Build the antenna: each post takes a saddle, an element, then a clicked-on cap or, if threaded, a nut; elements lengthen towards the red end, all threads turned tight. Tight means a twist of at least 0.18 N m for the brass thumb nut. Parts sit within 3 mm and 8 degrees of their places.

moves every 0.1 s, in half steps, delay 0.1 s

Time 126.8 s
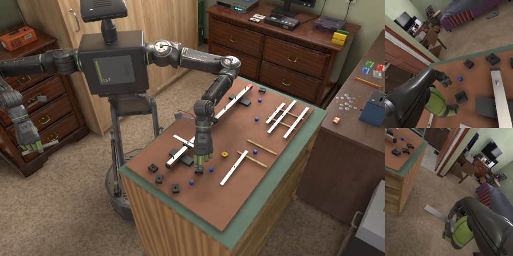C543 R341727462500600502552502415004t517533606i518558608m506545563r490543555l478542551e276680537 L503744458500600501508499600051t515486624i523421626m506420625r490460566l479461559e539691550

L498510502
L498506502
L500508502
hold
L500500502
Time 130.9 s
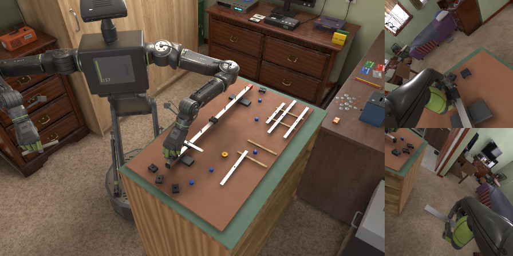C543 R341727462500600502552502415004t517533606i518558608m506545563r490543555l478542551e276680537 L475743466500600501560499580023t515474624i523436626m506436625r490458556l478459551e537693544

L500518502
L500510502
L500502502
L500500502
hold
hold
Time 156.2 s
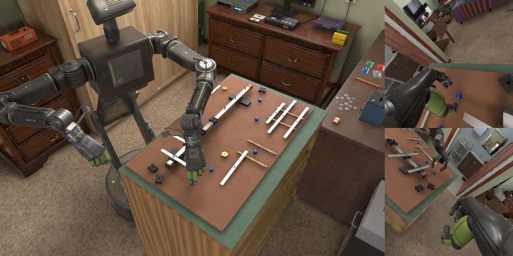C543 R406727443499600502589502454015t518526607i517568607m506543574r490540566l479539560e312680474 L495748442500600501487499599047t515484625i523422626m506422626r490460566l479461559e513687539

hold
Lt500495500i500505500m500506500
L501504504
L500512502t500495500i500506500m500506500
L500514502t500496500i500506500m500506500
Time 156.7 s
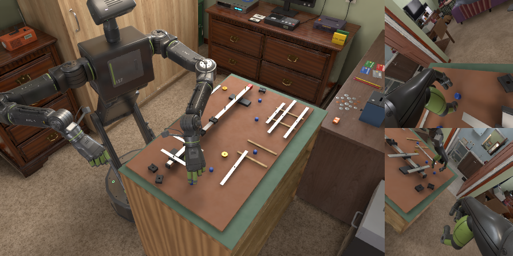C543 R406727443499600502589502454015t518526607i517568607m506543574r490540566l479539560e312680474 L495750442500600501487499599037t515479625i523428626m506428626r490460566l479461559e512687539

L501514504t500496500i500506500m500506500
L501516504t500496500i500506500m500506500
L501514504t500495500i500506500m500506500e495504497
L500512502t500495500i500506500m500506500e493502493
L500512502t500495500i500506500m500506500
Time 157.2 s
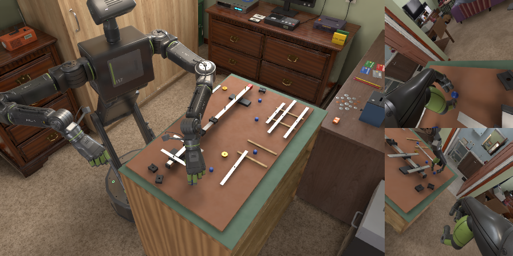C543 R406726443499600502589502454015t518526607i517568607m506543574r490540566l479539560e312680474 L495754443500600501487499599022t515474625i523436626m506437626r490460566l479461559e512689539

L501516504t500495500i500506500m500506500
L501514504t500495500i500506500m500506500
L498508502t499495500i500501500m500506500
L498506502t500496499i500503499m500502499
Lt501490497i499506498m500502498r500499499l500499499
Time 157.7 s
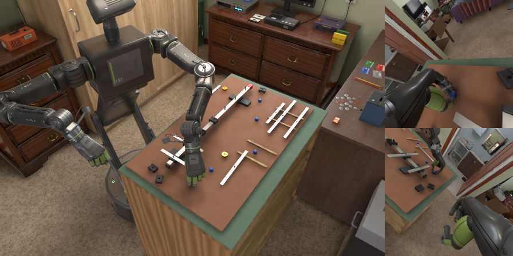C543 R406727443499600502589502454015t518526607i517568607m506543574r490540566l479539560e312679474 L495757442500600500487499599011t515469625i524442626m506445626r490460566l479461559e511691538

L501502504500498500500t502485495i498508497m500504497r500500497l501500497
L501500504500500500500t502484495i498509497m500505497l501500497
Lr500500497l501500497
Lr500500497l500500497
L501496504r500500497
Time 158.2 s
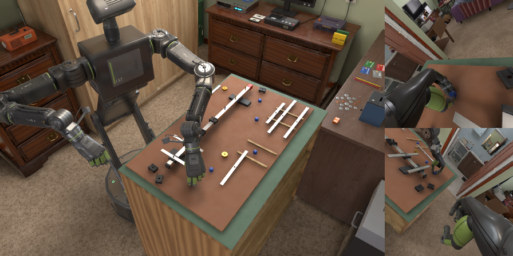C543 R406727443499600502589502454015t518526607i517568607m506543574r490540566l479539560e312679474 L495757442500600501487499599010t515468624i524442626m506445625r490460562l479461556e511691539

L501490504
L500484502r500499497l500499498
L499466504
L494450511500504500500
L484436525500508500500i498510496r499499498l500499499
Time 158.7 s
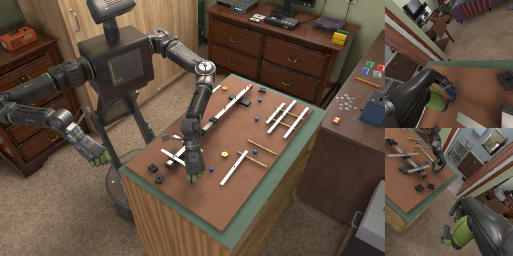C543 R406727443499600502589502454015t518526607i517568607m506543574r490540566l479539560e312679474 L494751443500600501488499599010t515468624i524442626m507445625r491459558l479460552e513688540

L471430540500512500500e527458524
L458440559500516500500e532456533
L446452573500520500500t503486496r500498499l500499499
L443464578500522500500
L446476573500522500500
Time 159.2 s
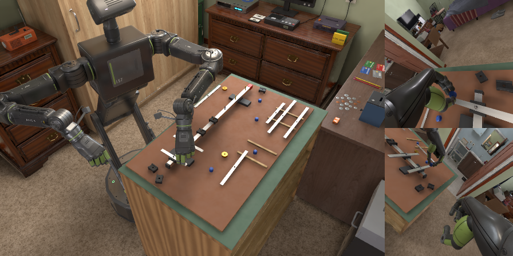C543 R406726443499600502589501454015t518526607i517568607m506543574r490540566l479539560e312680474 L482736459500600500504500600010t515468624i524442626m507445625r490457556l478458551e521678549

L459484554502518502500
L476490533502512502500
L489494516
L495498507
hold
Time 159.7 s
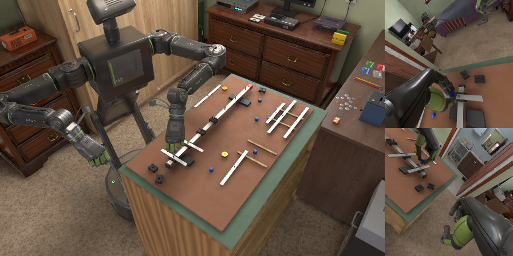C543 R406727443499600502589502454015t518526607i517568607m506543574r490540566l479539560e312680474 L476734467500600500513500599010t516468625i524442626m507445625r490457556l478458551e524677553

hold
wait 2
L500504502
L500510502
L500520502
L502526500e497512494
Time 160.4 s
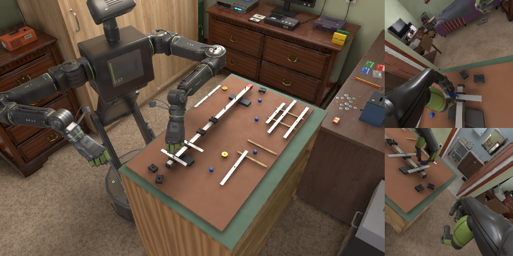C543 R406727443499600502589502454015t518526607i517568607m506543574r490540566l479539560e312680474 L476736467500600501513499599010t516468625i524442626m507445625r490457556l478458551e524678553

L502526500t503485495m499504498e497508494
L500524502
L499518504
L501510504
hold
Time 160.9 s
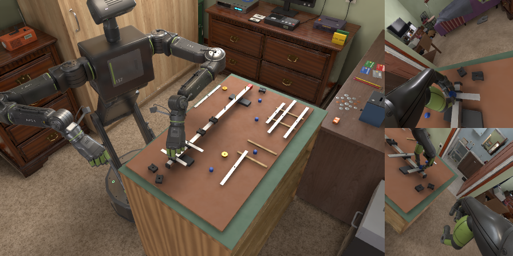C543 R406727443499600502589502454015t518526607i517568607m506543574r490540566l479539560e312680474 L476742466500600501513500599009t515468624i524442626m506445625r490457556l478458551e523681552

hold
hold
Lt502493498i499505498m500502499
L499502504500502500500t500499500i500499500m500500501
L499500504t500502500i500498500m500498500
L501498504500500500500t500504500i500496500m500496500
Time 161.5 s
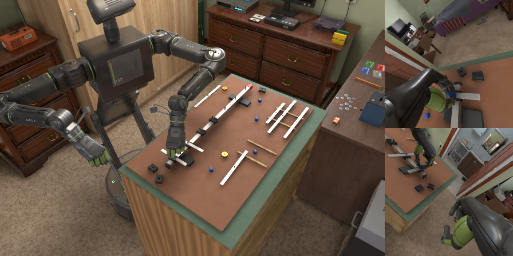C543 R406727443499600502589502454015t518526607i517568607m506543574r490540566l479539560e312680474 L476743466500600500514500599012t515469625i524441626m506444625r490457556l478458551e523681552

L501492504500498500500t500505500i500493500m500491500r500501502l500501501
L499482504m500491500r500503503l501503503
L499476504t500499500i499497500m500495500r500501505l500501504
L499478504t500498500r500501504l500501503
L501486504500502500500l500499504
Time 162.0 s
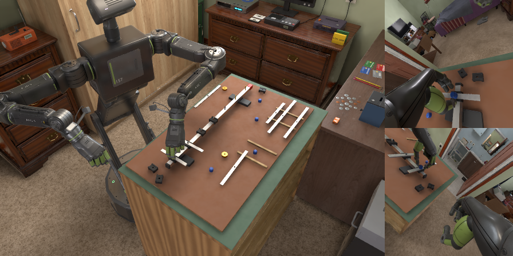C543 R406727443499600502589502454015t518526607i517568607m506543574r490540566l479539560e312680474 L475739467500600500513500599023t515472624i524434626m506435625r490459561l478460555e524680552

Lr500500502l501501504
Lr500500502l501501504
Lr500500502
Lt500495500i500506500m501504501r500501503
L499498496
L499500492t500495500i500506500m500505500r500500502
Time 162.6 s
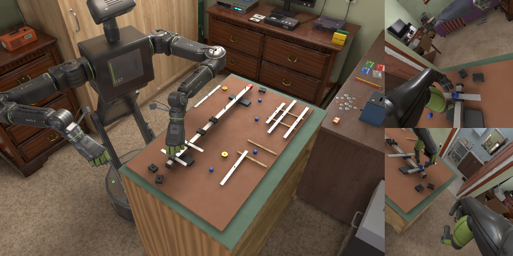C543 R406727443499600502589502454015t518526607i517568607m506543574r490540566l479539560e312680474 L476738467500600501514499599017t515469625i524438626m506437626r490460565l479461559e523679552

L499500494t500495500i500506500m500506500
L500500500t500495500i500506500m500506500
Lt500495500i500506500m500506500
L501500504t500495500i500506500m500506500
L501502504t500495500
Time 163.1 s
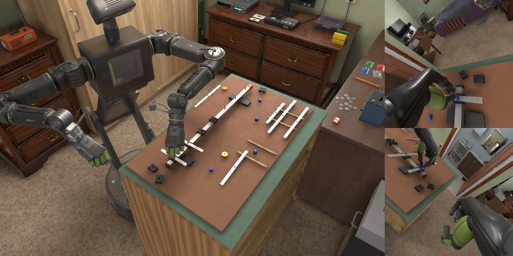C543 R406727443499600502589502454015t518526607i517568607m506543574r490540566l479539560e312680474 L475739465500600501514499599001t515462625i524446626m506446626r490460566l479461560e523680551

L500504502t500496499i499504499m500503499
L500506502t501484494i498508497m499508496r500500498l500499498
Lt503473488i496513494m499513493r500500497l501500497
L500506502t506460476i494520489m498519488r500500497l501500497
Lt506465479i495519490m500516489r500500497l501499497
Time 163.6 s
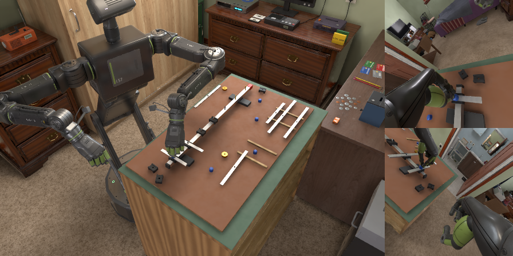C543 R406727443499600502589502454015t518526607i517568607m506543574r490540566l479539560e312680474 L475739465500600500514500599000t514454623i522450626m503453624r490460564l479461557e523680551

Lt504476486i497515492m501509494r500500497l501500497
Lt501488493i498508496m500503498r500500497l500500498
Lt501486492i498511495m499505497r500500497l500500498
L501508506t504469480i495522489m498513491l500500498
L501516504t504471482i494519491m500512492r500499497l500499498
